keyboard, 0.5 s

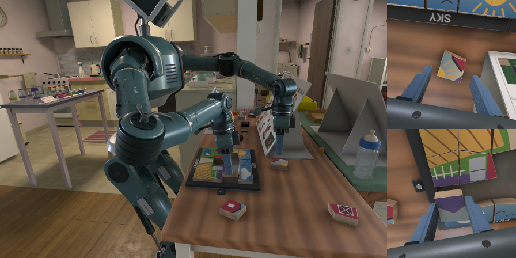R 96 345 639, 14 99 -2, 12 0 99, 43. L 287 327 734, -1 100 0, 31 0 95, 61. Base. Camera 405, -2 32 95, 100 5 0

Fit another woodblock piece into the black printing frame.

R> x3 L> f23 s2 e2
